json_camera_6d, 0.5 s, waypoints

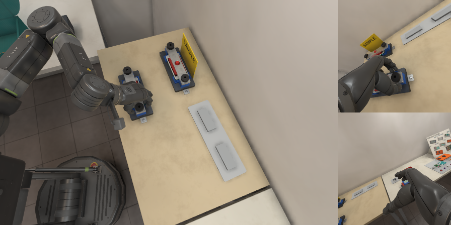R -136 363 241, 34 -45 83, 92 35 -19, 96, tips 15 -12 123, 21 106 124, 4 106 125, -13 107 122, -28 104 102. L -106 -19 662, -3 37 93, -82 52 -23, 41, tips 15 -18 124, 23 -74 125, 6 -75 125, -10 -40 66, -21 -39 60. Camera 1525, 3 -37 -93
{"right": {"position": [-0.136, 0.363, 0.241], "rotation": [0.203, -0.826, -0.526, 0.920, 0.345, -0.187], "gripper": 0.096, "thumb": [0.015, -0.012, 0.123], "index": [0.021, 0.106, 0.124], "middle": [0.004, 0.106, 0.125], "ring": [-0.013, 0.107, 0.122], "little": [-0.028, 0.104, 0.102]}, "left": {"position": [-0.106, -0.019, 0.662], "rotation": [0.565, 0.772, -0.291, -0.825, 0.516, -0.232], "gripper": 0.041, "thumb": [0.015, -0.018, 0.124], "index": [0.023, -0.074, 0.125], "middle": [0.006, -0.075, 0.125], "ring": [-0.010, -0.040, 0.066], "little": [-0.021, -0.039, 0.060]}}

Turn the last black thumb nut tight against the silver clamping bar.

{"right": {"position": [-0.136, 0.363, 0.241], "rotation": [0.203, -0.826, -0.526, 0.920, 0.345, -0.187], "gripper": 0.096, "thumb": [0.015, -0.012, 0.123], "index": [0.021, 0.106, 0.124], "middle": [0.004, 0.106, 0.125], "ring": [-0.013, 0.107, 0.122], "little": [-0.028, 0.104, 0.102]}, "left": {"position": [-0.106, -0.020, 0.662], "rotation": [0.565, 0.772, -0.291, -0.824, 0.516, -0.233], "gripper": 0.026, "thumb": [0.015, -0.026, 0.124], "index": [0.023, -0.067, 0.125], "middle": [0.006, -0.067, 0.125], "ring": [-0.010, -0.040, 0.066], "little": [-0.021, -0.039, 0.060]}}
